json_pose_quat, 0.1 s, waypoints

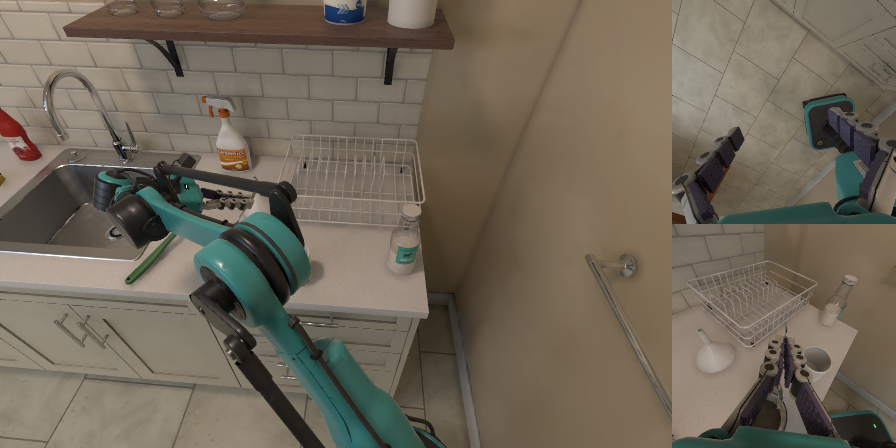R 636 -282 221, -15 -86 -48, -98 20 -7, 1. L 579 365 196, 0 0 -100, 0 -100 0, 116. Camera 38 -51 763, 53 -45 -71, -64 -76 0
{"right": {"position": [0.636, -0.282, 0.221], "rotation": [0.376, 0.531, -0.678, 0.343], "gripper": 0.001}, "left": {"position": [0.579, 0.365, 0.196], "rotation": [0.000, 1.000, 0.000, 0.000], "gripper": 0.116}}

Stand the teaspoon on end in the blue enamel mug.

{"right": {"position": [0.657, -0.244, 0.209], "rotation": [0.430, 0.547, -0.600, 0.394], "gripper": 0.000}, "left": {"rotation": [0.000, 1.000, 0.000, 0.001]}}
